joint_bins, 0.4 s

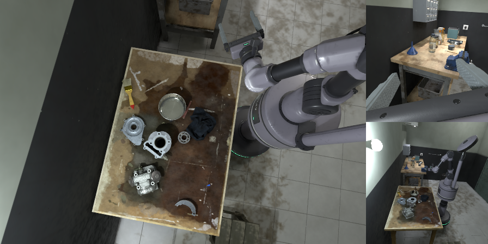R joints 0 7 146 -128 84 -67, 381 -236 443, 36 -91 -19, -87 -41 27, 110. Torso joints 169. Camera 490 304 1164, 3 -16 -99, -98 -18 0

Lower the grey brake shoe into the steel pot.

128 132 129 126 130 133 255 99
